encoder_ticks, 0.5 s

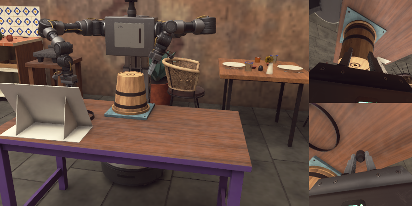R joints 95 39 -119 100 -59 6 -4, 504 -278 836, -5 13 -99, -44 -89 -9, 26. L joints 103 50 -98 126 -64 8 92, 455 208 993, 9 -38 -92, 98 22 0, 46. Torso joints 721. Base. Camera 2126 506 1380, -93 -15 -33, -16 99 2
3133,2491,698,3188,1371,2117,2006,26,3222,2620,937,3483,1323,2141,3090,46,721,0,0,2048

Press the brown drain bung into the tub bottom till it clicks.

3146,2527,809,3100,1410,2470,1924,0,3176,2634,1031,3533,1492,2059,3320,46,720,0,0,2048
